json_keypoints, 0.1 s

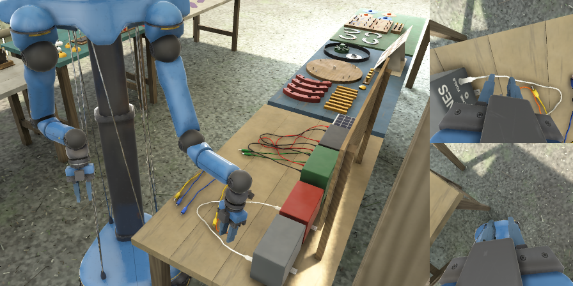R 309 -142 117, 40 0 -91, 0 -100 0, 30. L 594 325 105, 7 -16 -98, -93 -37 -1, 30. Base. Camera 1399 28 1079, -79 24 -57, 26 96 4
{"right": {"points": [260.6, -141.6, 227.1, 309.2, -116.8, 117.3, 309.2, -166.8, 117.4]}, "left": {"points": [585.4, 344.5, 223.6, 570.9, 316.2, 105.2, 617.4, 334.6, 105.7]}, "base": [0.0, 0.0, 0.000]}

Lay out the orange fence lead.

{"right": {"points": [261.1, -141.7, 226.9, 309.7, -116.9, 117.2, 309.7, -166.9, 117.2]}, "left": {"points": [585.7, 344.5, 223.2, 571.2, 316.2, 104.8, 617.7, 334.7, 105.3]}, "base": [-16.6, 4.2, 0.000]}
